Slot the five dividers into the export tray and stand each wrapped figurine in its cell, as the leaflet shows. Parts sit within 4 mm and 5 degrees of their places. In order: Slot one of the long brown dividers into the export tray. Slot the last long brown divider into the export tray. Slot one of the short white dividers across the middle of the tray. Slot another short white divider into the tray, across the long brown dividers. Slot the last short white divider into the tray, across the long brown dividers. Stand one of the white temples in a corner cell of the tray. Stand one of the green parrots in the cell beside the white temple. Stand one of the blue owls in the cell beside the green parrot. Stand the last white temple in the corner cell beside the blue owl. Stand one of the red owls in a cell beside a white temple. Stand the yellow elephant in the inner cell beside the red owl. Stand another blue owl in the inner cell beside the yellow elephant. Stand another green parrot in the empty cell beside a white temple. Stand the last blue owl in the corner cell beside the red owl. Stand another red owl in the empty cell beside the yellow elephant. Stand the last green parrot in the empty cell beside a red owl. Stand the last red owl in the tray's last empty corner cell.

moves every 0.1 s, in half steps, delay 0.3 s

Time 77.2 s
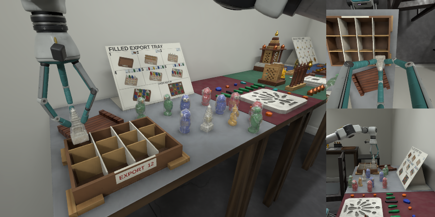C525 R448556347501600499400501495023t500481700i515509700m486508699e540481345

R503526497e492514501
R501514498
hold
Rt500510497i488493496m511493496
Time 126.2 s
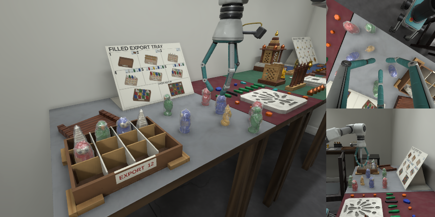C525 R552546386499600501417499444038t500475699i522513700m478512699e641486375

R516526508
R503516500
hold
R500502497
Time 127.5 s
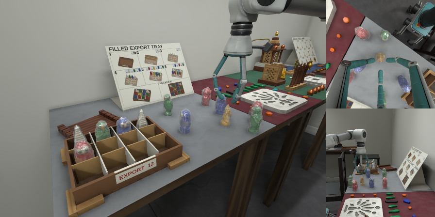C525 R563558393500600500419500441039t500474699i522513700m478513699e652495373

R500524497
hold
hold
hold
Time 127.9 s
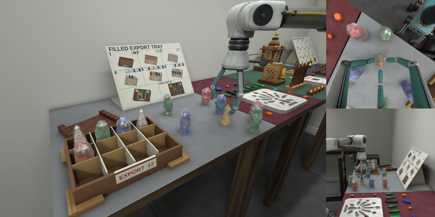C525 R563567393500600500418500442039t500474699i522513700m478513699e653497373

hold
Rt500505500i495497500m504498500
hold
Rt500505500i495497500m504498500
Rt500505500i495497500m504498500
Rt500505500i495497500m504498500
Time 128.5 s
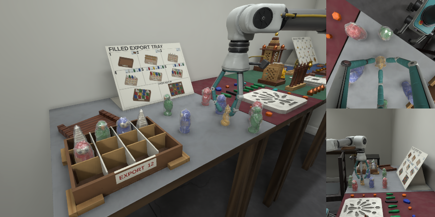C525 R563568393500600500418500442034t500477699i520512700m480512699e653497373

Rt500505500i495497500m504498500
Rt500501500i499500500m504497500
Rt500503499i495497498m504497498
Rt500507497i490494496m509495496
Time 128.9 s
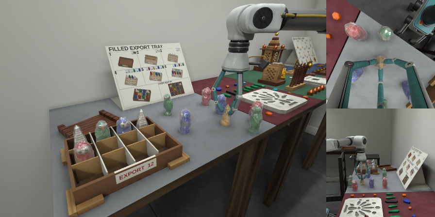C525 R563568393500600500418500442023t500482699i515509700m484509700e653497373

Rt500508497i489494496m510495496
R500490497
R498476496
R491448492500502500500
R477418484500504500500m510494497
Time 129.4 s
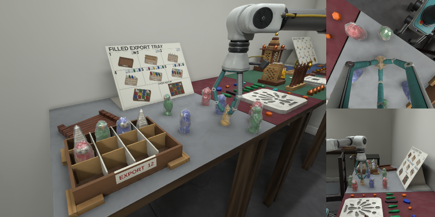C525 R563568393500600500418500442019t500485699i513507699m485509699e653497373

R452400471502508501500
R426398455502512501500t500507498i489495496m511493496e439444512
R402414440502518501500t500508498i487495495m513492495e415438516
R385432432502522501500t500509498i486494495m514492495e403436514
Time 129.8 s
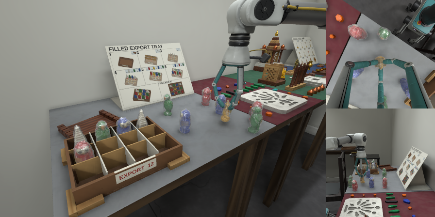C525 R561559392500600500417500444019t500485699i513507699m485509699e650493374

R375450426500524503500t500509497e392442512
R372464423500526503500e388446507
R369476424502526504500
R367484422502526504500
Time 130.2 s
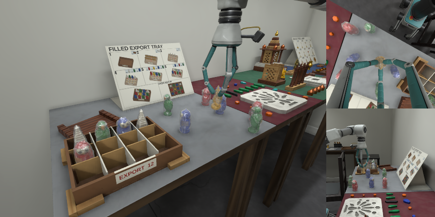C525 R548547385499600501413500451018t500485699i512507699m485508699e639485376

R367490422502526504500
R368494421502526504500t500508498m515491494e375468485
R368496421502526504500e371470477
R367496419502526504500e372474470
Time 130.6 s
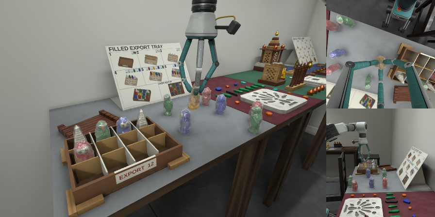C525 R526542373498600502407499464018t500486698i512507699m485509699e618476376

R367498419502526504500e370480463
R367500422502524504500e369484455
R370502425503522503500i486495495
R375508426503518503500
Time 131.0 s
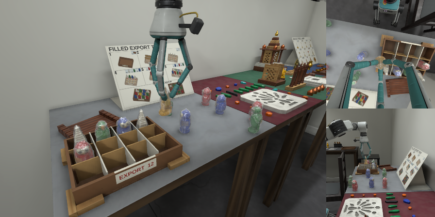C525 R501541358497600504402498481018t500485699i512507699m485508699e590469371

R393522435503514503500
R420538450
R449544468500504503500e450522482
R474540484
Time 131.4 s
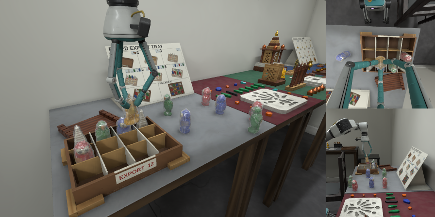C525 R481542348497600505400498492018t500486699i512507699m485508699e573468364

R491528492
R498516496
hold
hold
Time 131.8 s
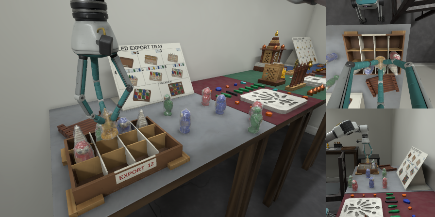C525 R470550341497600506400497496018t500486699i512507699m485508699e562471360

hold
hold
R501510496
R501526496i486496495
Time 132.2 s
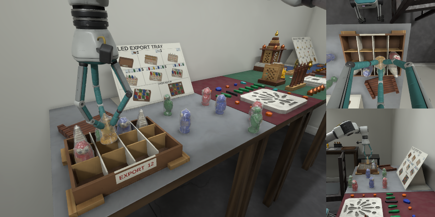C525 R470551341496600505400496496018t500486699i512507699m485508699e562472360

R501548496500500503500
R500562497
R498562496
R499554494e495524509
R498538496
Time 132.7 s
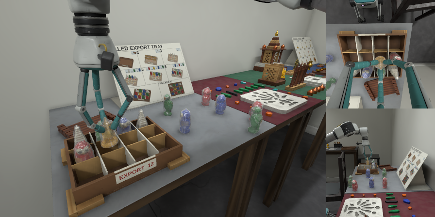C525 R470555341496600505400496496018t500486699i512508699m485508699e562474361

R501526496
hold
hold
Rm515493494
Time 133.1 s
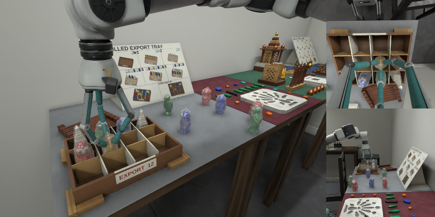C525 R470565341495600505400495496018t500486699i512508699m485508699e561478363

hold
hold
R498496499
R498494499
